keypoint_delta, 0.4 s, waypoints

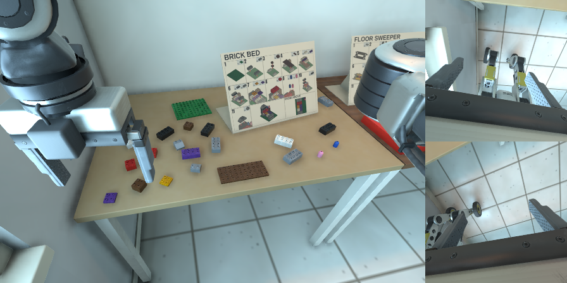R 513 283 280, 0 100 0, 100 0 5, 110. L -149 229 183, 0 100 0, 100 0 5, 110. Base. Head -3 43. Camera 541, 0 68 74, 100 0 0

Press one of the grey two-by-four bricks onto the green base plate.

B496500487
